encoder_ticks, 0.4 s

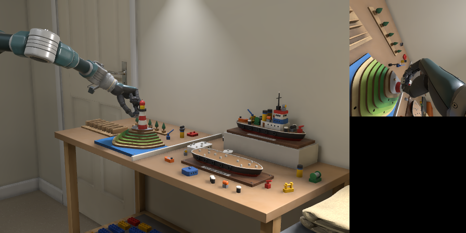R joints 43 89 -65 101 27 -52 46, 474 -581 924, -5 -55 -84, 98 -21 8, 15, tips 15 30 124, 24 59 125, 6 61 125, -10 43 56, -22 41 51. Torso joints 723. Base. Camera -860 -1632 1279, 82 53 -21, 54 -84 0
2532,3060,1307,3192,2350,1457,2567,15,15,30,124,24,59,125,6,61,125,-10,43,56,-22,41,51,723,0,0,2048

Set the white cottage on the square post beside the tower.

2517,3036,1296,3176,2299,1443,2612,1,17,39,122,22,53,123,6,58,124,-11,43,56,-21,41,51,723,0,0,2048
